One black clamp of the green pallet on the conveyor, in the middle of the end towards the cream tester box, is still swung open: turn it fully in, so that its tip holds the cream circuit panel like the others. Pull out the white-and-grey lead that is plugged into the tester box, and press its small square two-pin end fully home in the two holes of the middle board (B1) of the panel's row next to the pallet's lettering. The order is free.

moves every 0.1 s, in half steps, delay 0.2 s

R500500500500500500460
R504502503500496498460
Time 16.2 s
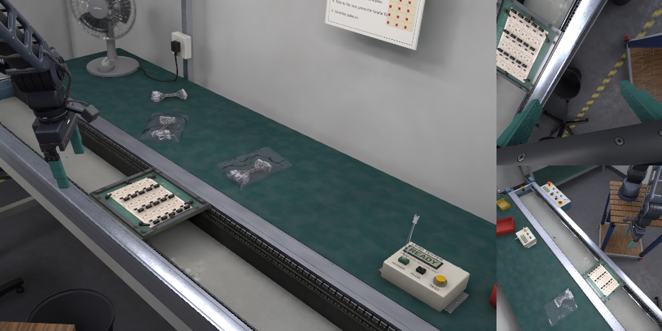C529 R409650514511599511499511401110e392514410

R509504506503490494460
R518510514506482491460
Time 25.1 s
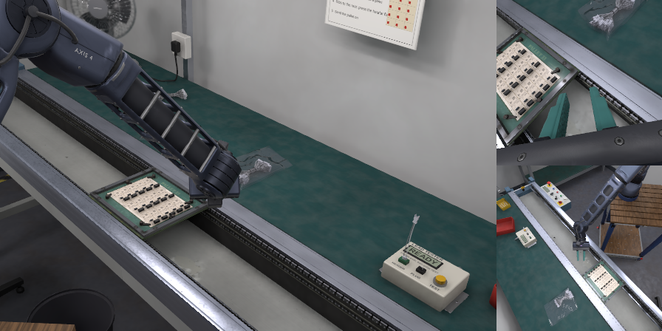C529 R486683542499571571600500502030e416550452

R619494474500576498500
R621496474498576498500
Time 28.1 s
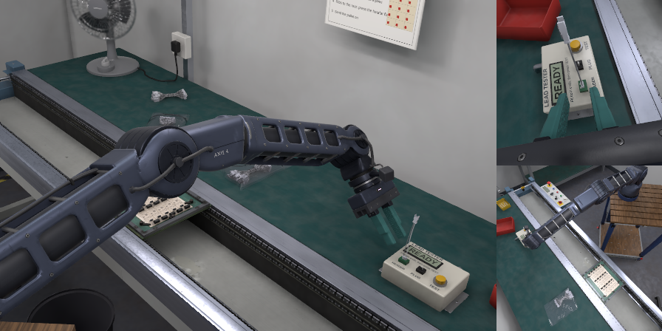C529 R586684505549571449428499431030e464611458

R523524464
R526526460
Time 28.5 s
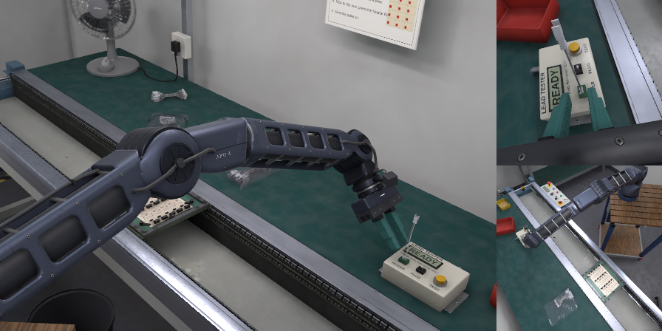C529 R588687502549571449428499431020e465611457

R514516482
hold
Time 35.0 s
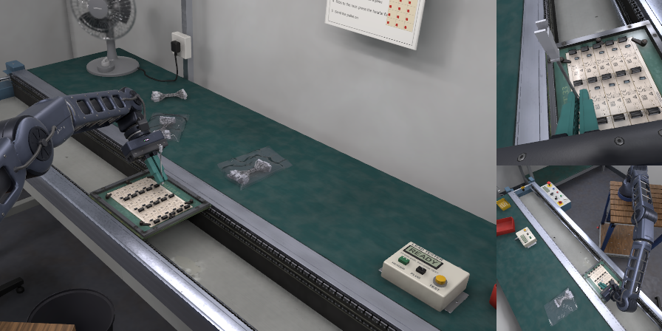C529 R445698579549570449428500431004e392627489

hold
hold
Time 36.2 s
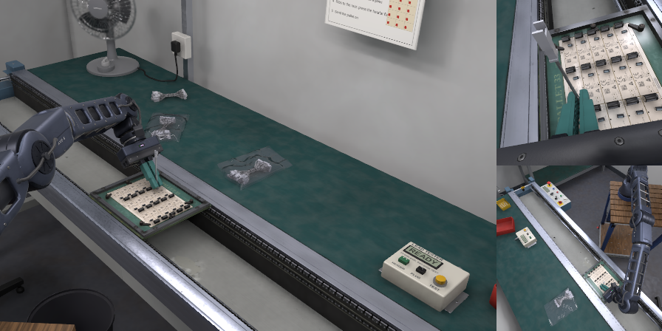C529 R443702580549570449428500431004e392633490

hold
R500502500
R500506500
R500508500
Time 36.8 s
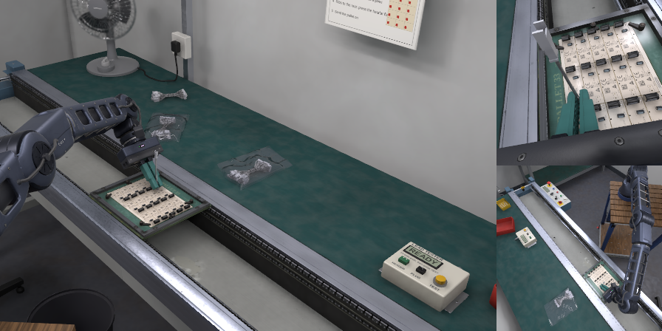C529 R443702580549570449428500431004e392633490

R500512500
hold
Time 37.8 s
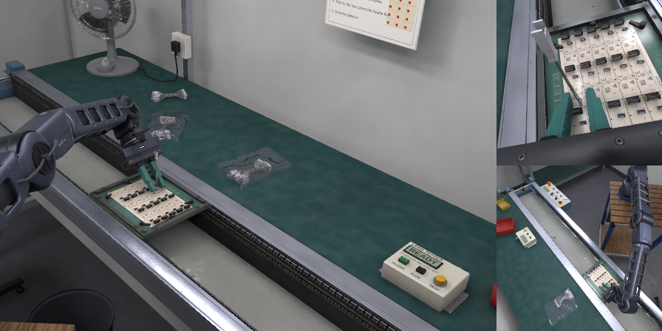C529 R443703580549571449428500431030e392633490

R498496502
R493484505
R487468514500500500509
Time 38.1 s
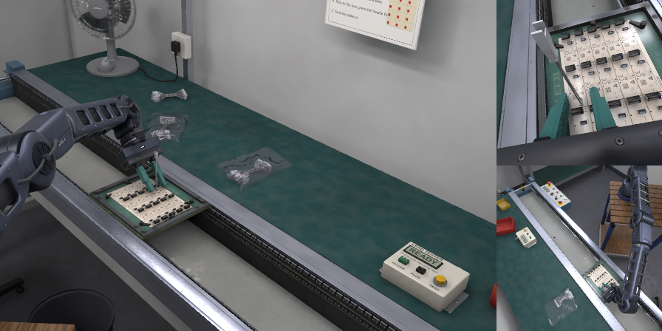C529 R443703580549571449428500431030e392633490

R482460519
R479458525
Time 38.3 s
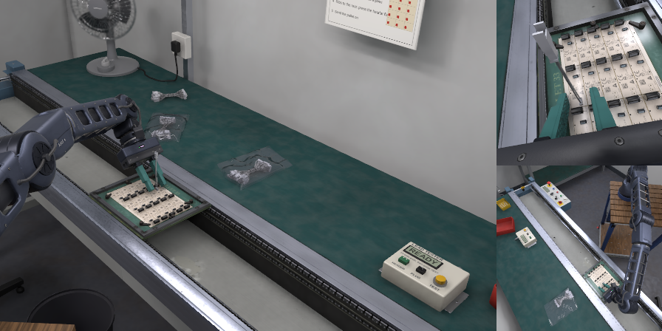C529 R442701581549571449428500431030e392633490

R478466518e530606493
Re526592493
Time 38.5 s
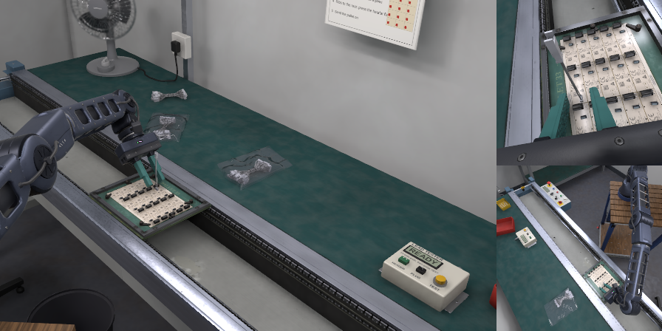C529 R440698582549571449428500431030e393637490

hold
hold
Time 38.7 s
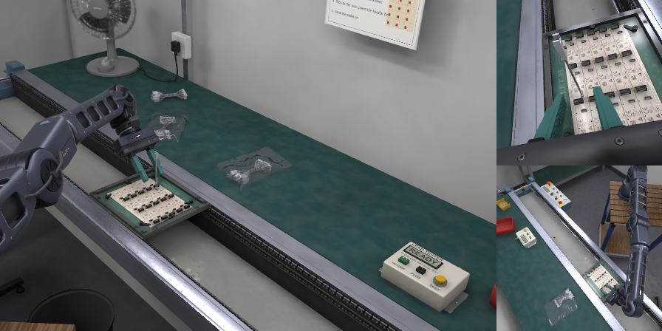C529 R439696584549571450428500430039e396646489

hold
hold
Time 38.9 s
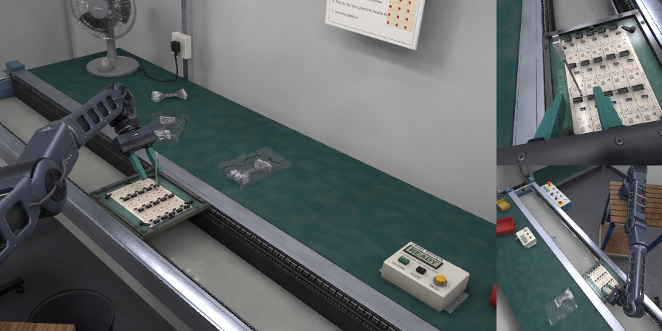C529 R438696584549571449428500430039e396648489

hold
R486488501500500500508e473442505
R472476499500500500511e452406507
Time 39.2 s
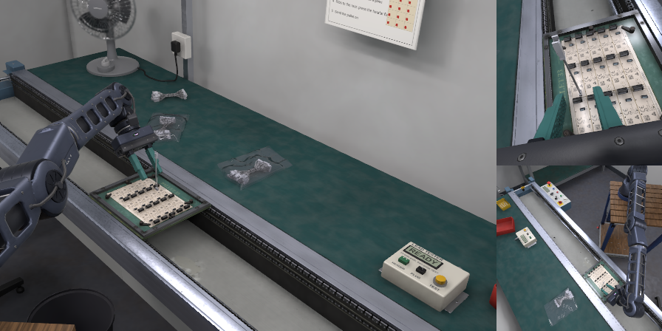C529 R438696584549571449428500430039e396648489

R447456492
R432444483500498500500
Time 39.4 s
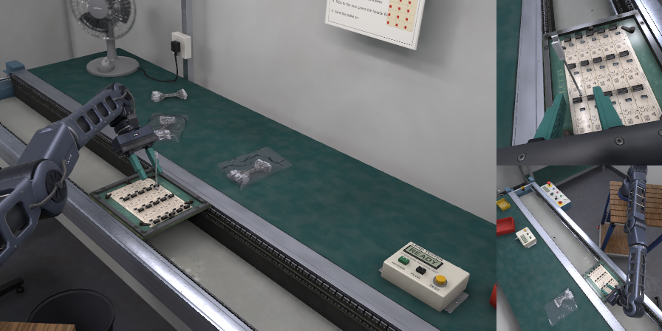C529 R438695584549571449428500431039e394643490

R422436473
R418436470
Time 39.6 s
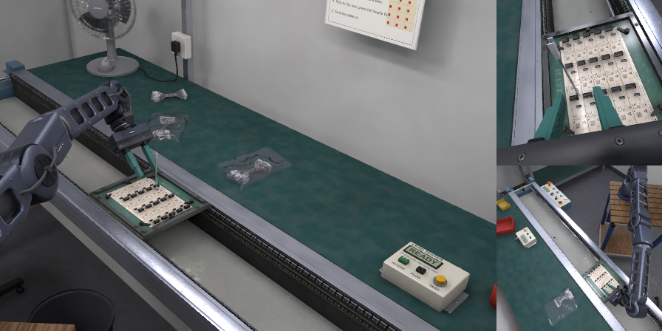C529 R434692583549571449428500430050e387632490

R430446471500500500500
R445458477
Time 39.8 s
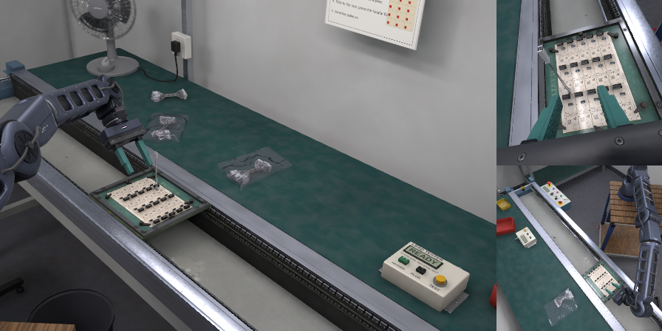C529 R428687581550571449429500430050e380619489

R466472484
hold
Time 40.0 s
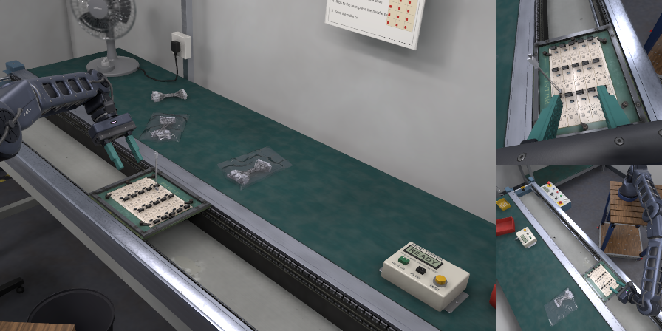C529 R423683579550571450429500430050e375612488

R493494497
hold
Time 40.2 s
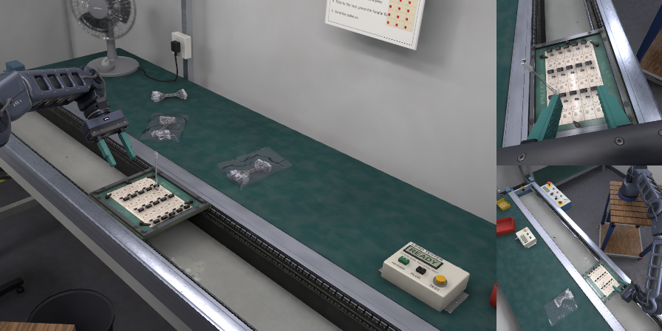C529 R420681578550571450429500430050e374609487

hold
hold
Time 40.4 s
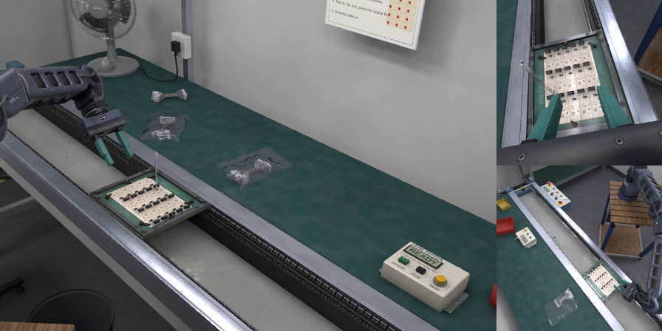C529 R420681578550571450429500430050e374609487

hold
hold
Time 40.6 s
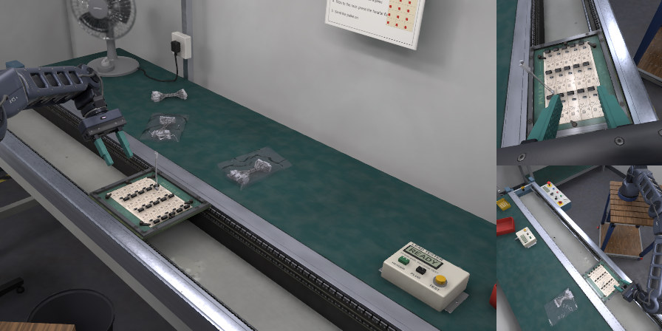C529 R420681578550571449429500430050e374609487

hold
hold
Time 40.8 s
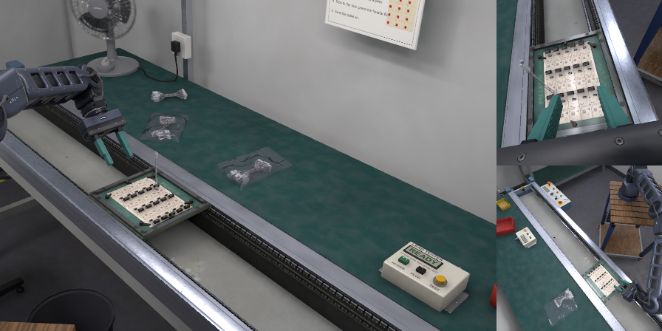C529 R420681578550571449429500430050e374609487

hold
hold
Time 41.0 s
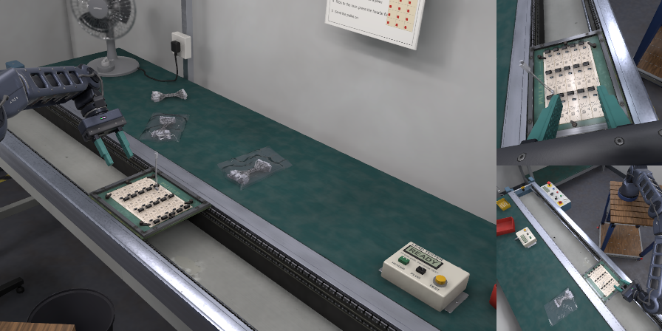C529 R420681578550571449429500430050e374609487

hold
hold
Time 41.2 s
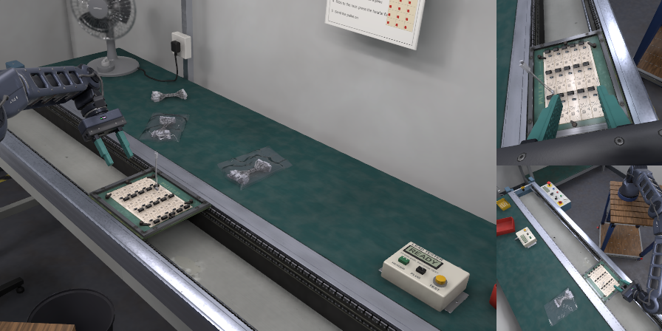C529 R420681578550571449429500430050e374609487

done
